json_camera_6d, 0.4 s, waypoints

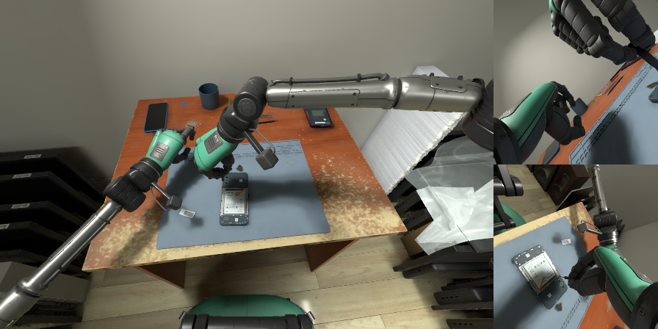R -63 19 503, 9 40 91, -93 37 -7, 0, tips 15 36 125, 21 47 122, 4 52 123, -9 33 67, -19 34 62. L -161 -62 593, 24 -21 95, -37 88 29, 11, tips 17 -29 106, 18 -65 108, 7 -44 74, -10 -40 66, -21 -39 60. Base. Head 0 44. Camera 1258, 0 -60 -80
{"right": {"position": [-0.063, 0.019, 0.503], "rotation": [0.368, 0.839, -0.401, -0.925, 0.374, -0.067], "gripper": 0.000, "thumb": [0.015, 0.036, 0.125], "index": [0.021, 0.047, 0.122], "middle": [0.004, 0.052, 0.123], "ring": [-0.009, 0.033, 0.067], "little": [-0.019, 0.034, 0.062]}, "left": {"position": [-0.161, -0.062, 0.593], "rotation": [0.897, 0.420, -0.138, -0.370, 0.884, 0.286], "gripper": 0.011, "thumb": [0.017, -0.029, 0.106], "index": [0.018, -0.065, 0.108], "middle": [0.007, -0.044, 0.074], "ring": [-0.010, -0.040, 0.066], "little": [-0.021, -0.039, 0.060]}, "base": [0.000, 0.000, 0.000], "head": [0.003, 0.766]}

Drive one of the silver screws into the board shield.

{"right": {"position": [-0.062, 0.019, 0.504], "rotation": [0.371, 0.838, -0.401, -0.924, 0.377, -0.067], "gripper": 0.000, "thumb": [0.015, 0.041, 0.123], "index": [0.021, 0.046, 0.121], "middle": [0.004, 0.050, 0.122], "ring": [-0.009, 0.032, 0.068], "little": [-0.019, 0.033, 0.063]}, "left": {"position": [-0.161, -0.062, 0.593], "rotation": [0.899, 0.413, -0.148, -0.362, 0.889, 0.282], "gripper": 0.011, "thumb": [0.017, -0.028, 0.106], "index": [0.018, -0.065, 0.108], "middle": [0.007, -0.044, 0.074], "ring": [-0.010, -0.040, 0.066], "little": [-0.021, -0.039, 0.060]}, "base": [0.000, 0.000, 0.000], "head": [0.004, 0.766]}
